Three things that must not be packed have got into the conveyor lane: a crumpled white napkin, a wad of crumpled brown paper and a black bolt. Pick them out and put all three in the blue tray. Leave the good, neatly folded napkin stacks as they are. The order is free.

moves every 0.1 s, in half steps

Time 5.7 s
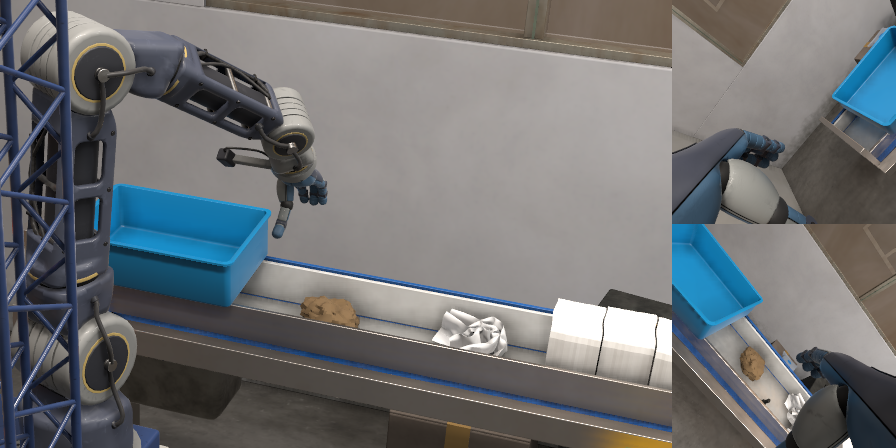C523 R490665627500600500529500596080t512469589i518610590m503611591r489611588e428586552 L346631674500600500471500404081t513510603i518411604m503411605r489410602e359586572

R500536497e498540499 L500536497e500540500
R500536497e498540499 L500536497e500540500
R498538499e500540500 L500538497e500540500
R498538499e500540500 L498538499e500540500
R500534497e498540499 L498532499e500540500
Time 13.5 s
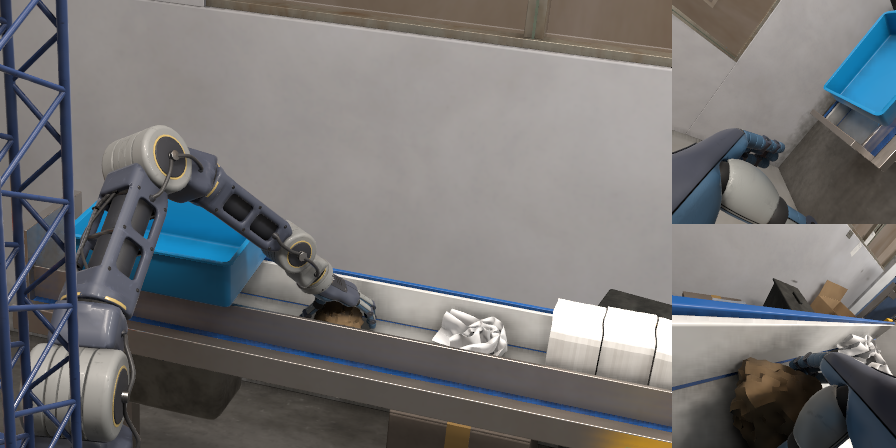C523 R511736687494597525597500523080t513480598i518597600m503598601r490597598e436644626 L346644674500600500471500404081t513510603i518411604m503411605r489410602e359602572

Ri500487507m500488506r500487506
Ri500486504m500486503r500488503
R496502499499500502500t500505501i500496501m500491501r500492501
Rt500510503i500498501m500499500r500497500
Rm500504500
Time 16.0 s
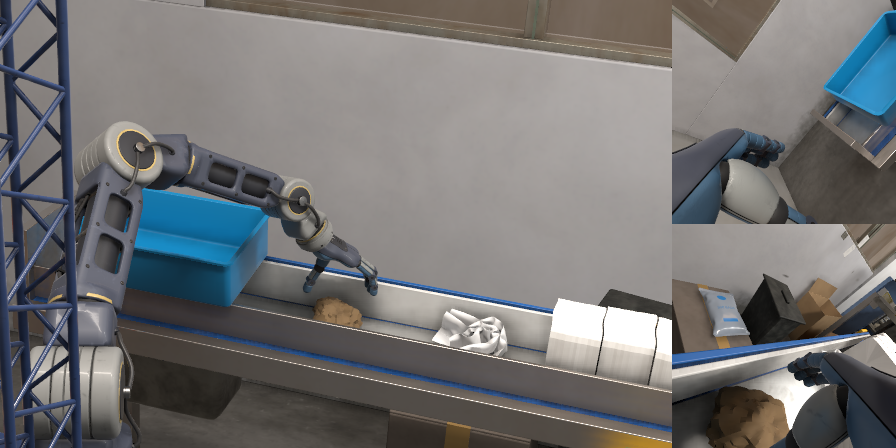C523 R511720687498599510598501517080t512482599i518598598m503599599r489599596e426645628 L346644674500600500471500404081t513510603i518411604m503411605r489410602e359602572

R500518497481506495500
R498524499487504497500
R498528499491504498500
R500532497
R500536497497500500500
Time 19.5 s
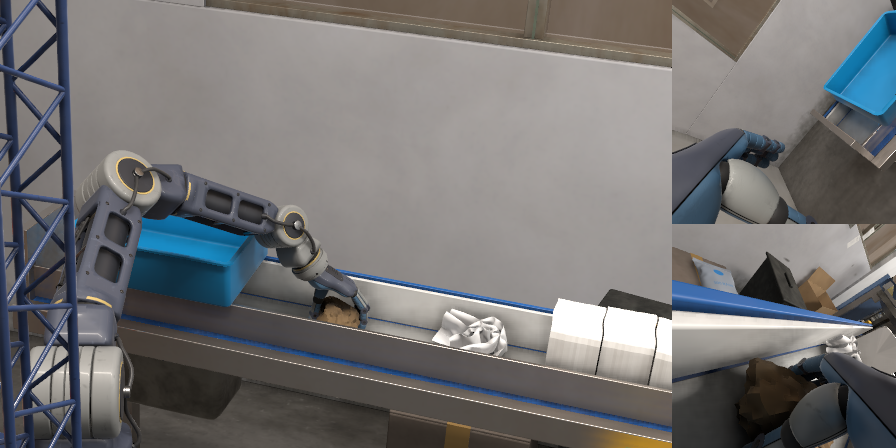C523 R511736686501600500599499514067t512498605i518577605m503577604r490581603e425659635 L346644674500600500471500404081t513510603i518411604m503411605r489410602e359602572

R498502496t502517502i500490501m500498501
R500498497t502510502i499494501m500500501r500499500
R500484497t501504501i499495501m499501501r500497500
R500468497
R498454499t500507501i500493501m500499500
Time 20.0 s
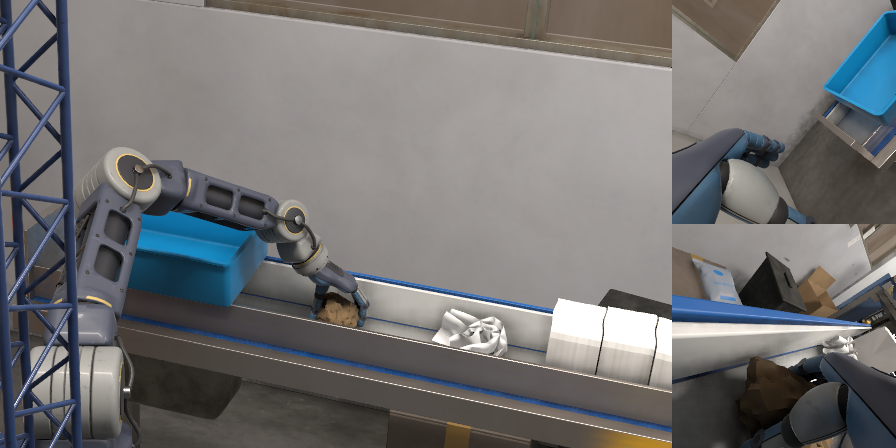C523 R510734686500600500599500514066t513499606i517578605m503578606r490579602e425657634 L346644674500600500471500404081t513510603i518411604m503411605r489410602e359602572

R500446500t500515501i500489500m500497499r500497500
R500442500t500520501i500487500m500495499r500496500
R498444499t500517501i500489500m500497500
R500460497t500513500m500497500r500498500
R500482497t499507500i500494500m500499500
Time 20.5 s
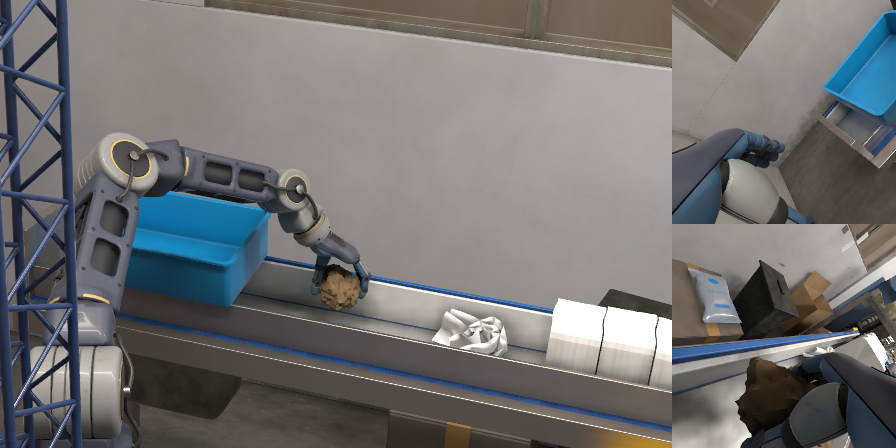C523 R510719686500600500599500514060t513502606i518575605m503574605r490576602e424650631 L346644674500600500471500404081t513510603i518411604m503411605r489410602e359602572

Rt499502500i500496500m500501500
Rt499500500i500498500m500502500
Rt500498500i500501500
R496474499501498498500m500502500
R492440501501494498500t500499499
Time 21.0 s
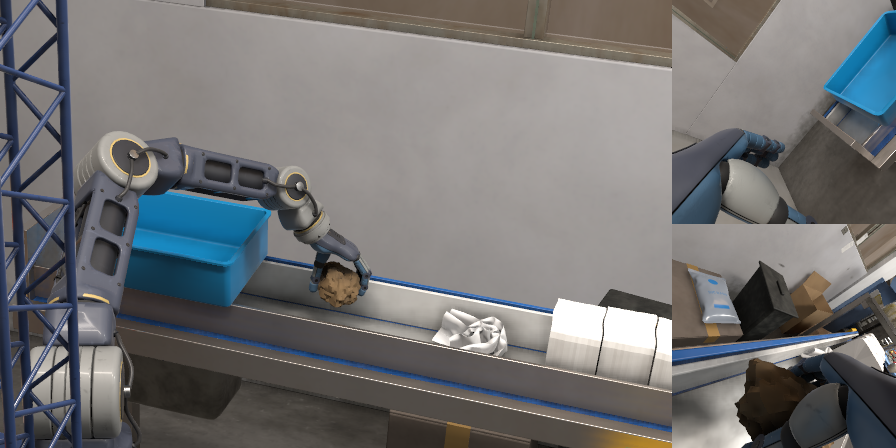C523 R510717686500600500599500515065t513498605i518576605m503576605r490576602e424649630 L346644674500600500471500404081t513510603i518411604m503411605r489410602e359602572

R476418504503492500500
R460412508503492500500t500499500m500501500e470462473
R440420513501490498500
R425434516501490498500i500501500
R412450518503490500500t500501500
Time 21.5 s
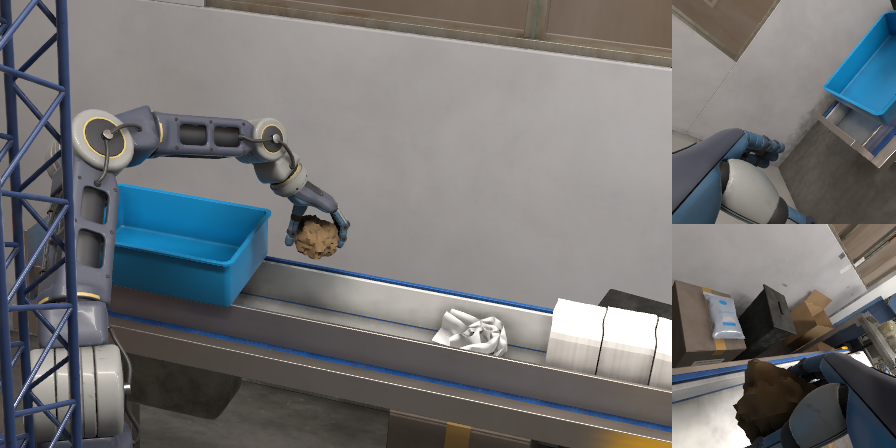C523 R497696690501600502597498523069t513495605i518576605m503577605r490576602e415639623 L346644674500600500471500404081t513510603i518411604m503411605r489410602e359602572

R405466520503490500500
R403478521501490498500i500499500
R403486521501492498500
R400496521503492500500
R400504521503490500500
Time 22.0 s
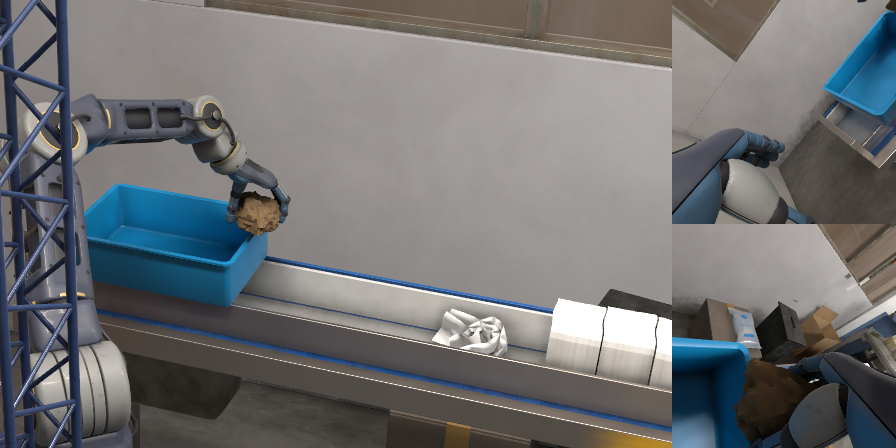C523 R471691696502600504595497532069t513495604i518577605m503577605r490576602e400636617 L346644674500600500471500404081t513510603i518411604m503411605r489410602e359602572

R403510521503490500500e443514487
R403514521501490498500
R403522521501490498500
R404526522503490500500r500501500
R405534520503490500500
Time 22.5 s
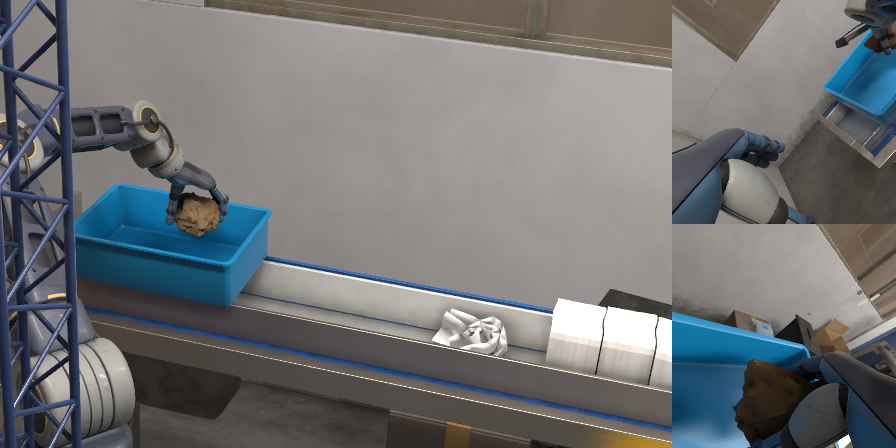C523 R447695702503600506592495540070t513494604i518577605m503577605r489576602e385641613 L346644674500600500471500404081t513510603i518411604m503411605r489410602e359602572

R409540519503490500500
R418546518501492498500
R428548515501494498500
R441550511502496501500
R457550508
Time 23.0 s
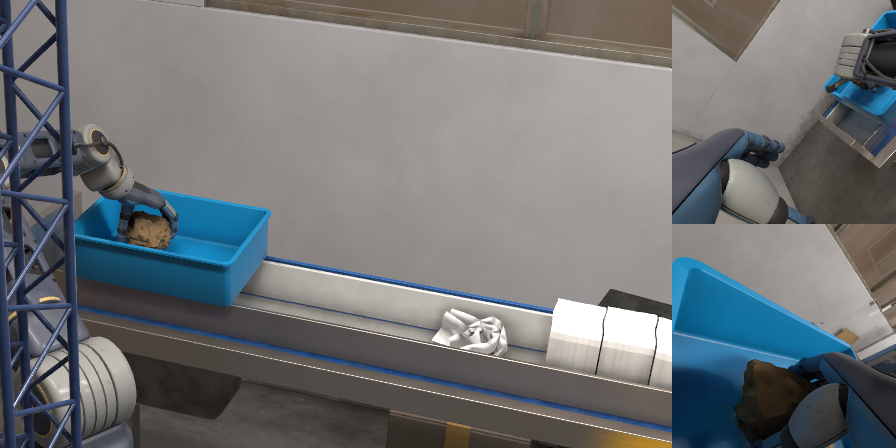C523 R423709708503600508588494547070t513494604i518577605m503577605r489577602e375649613 L346644674500600500471500404081t513510603i518411604m503411605r489410602e359602572

R472546505
R485540503
R493524499
R498508499
R500506497
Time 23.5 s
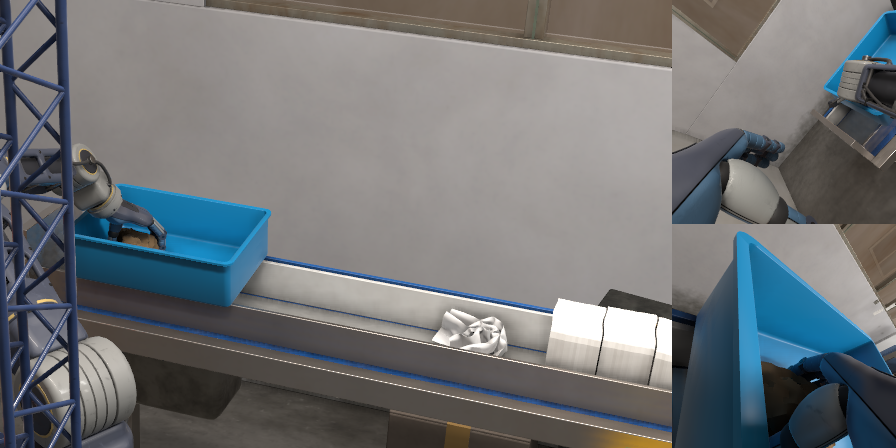C523 R419717709503600509588493547071t513494604i518577605m503578604r489577602e373654614 L346644674500600500471500404081t513510603i518411604m503411605r489410602e359602572

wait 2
R500504497t500501500i500499500
Rt500499500i500501500r500501500
R500502497t500497500i500503500m500503500r500503500
R500500497t500496499i500505500m500505500r500505500
Rt500491496i500516496m500518498r500513498
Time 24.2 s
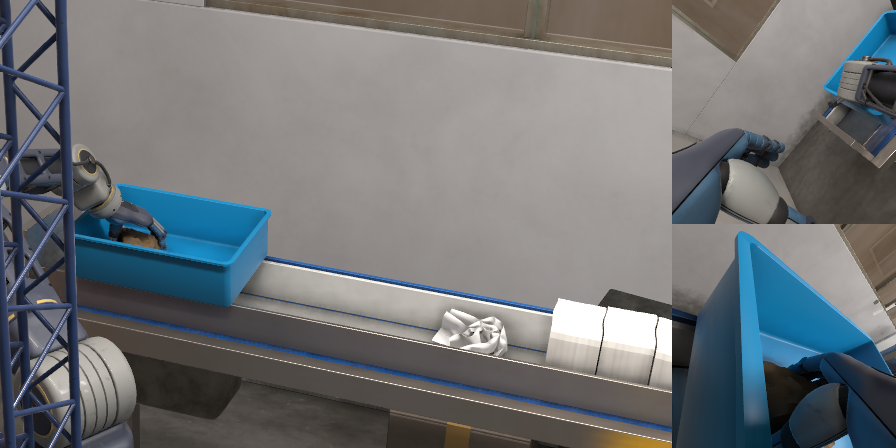C523 R418717709503600509588494547078t513490603i518582605m503579604r489581602e373655614 L346644674500600500471500404081t513510603i518411604m503411605r489410602e359602572

Rt500484491i500522492m500522496r500517496
Rt499488493i500516494m501524493r500515495
R501498498500500500500t500497498i500506497m501512495
Rt501502501i500496503m500497502r500499501
R504476493t500510506i500486507m500485507r500489504
